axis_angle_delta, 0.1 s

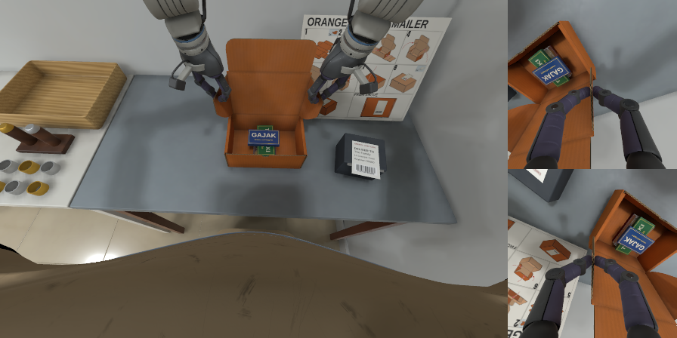R 467 -149 999, 19 9 -98, -44 90 0, 0, tips 0 -6 146, 0 8 146. L 464 114 997, 19 -9 -98, 43 90 0, 0, tips 0 6 146, 0 -8 146. Base. Head 3 63. Camera 86 3 1338, 45 2 -89, 4 -100 0

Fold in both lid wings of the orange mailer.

right position: -0.9 1.7 -0.2; rotation: 0.03 -0.05 -1.00 18.5; thumb: 0.0 1.0 -0.6; index: 0.0 -1.4 -0.7
left position: -0.8 -1.8 -0.1; rotation: -0.02 -0.08 1.00 18.1; thumb: 0.0 -1.0 -0.6; index: 0.0 1.4 -0.7
base: 0.0 0.0 0.0
